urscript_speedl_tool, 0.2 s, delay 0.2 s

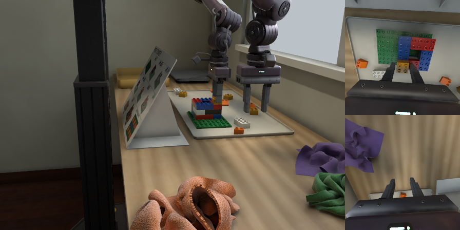R 236 258 922, 0 100 0, -99 0 -14, 40. L 167 305 1224, 0 100 0, -13 0 99, 40. Base. Camera 394, 0 29 96, 100 -1 0

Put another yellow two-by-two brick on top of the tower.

speedl(in_tool([0.000, 0.000, 0.000, 0.00, 0.00, 0.00]), a=5) # right
rq_move(161) # right
speedl(in_tool([-0.069, 0.025, -0.069, 0.02, 0.00, -0.54]), a=5) # left
rq_move(161) # left
set_base([0.000, 0.000, 0.00])
